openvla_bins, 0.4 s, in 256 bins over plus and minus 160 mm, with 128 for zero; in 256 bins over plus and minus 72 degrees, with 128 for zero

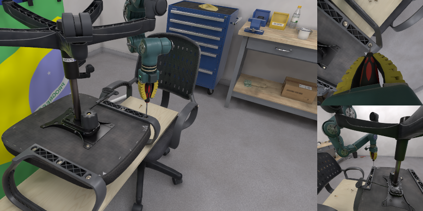R -51 -39 1045, -7 83 55, 87 -22 45, 15. Base. Camera 1425, 7 -83 -55

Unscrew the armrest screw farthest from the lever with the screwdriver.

128 127 128 130 104 111 9 128 128 128
